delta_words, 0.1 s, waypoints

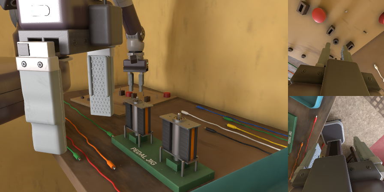R -69 93 257, 0 100 0, -29 0 -96, 94. L -34 241 1046, 0 100 -2, 97 -1 -25, 32. Base. Camera 304, 0 25 97, 100 1 0

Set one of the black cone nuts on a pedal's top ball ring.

R near 2 L left 2 down 8 tipaway 1 B500500500
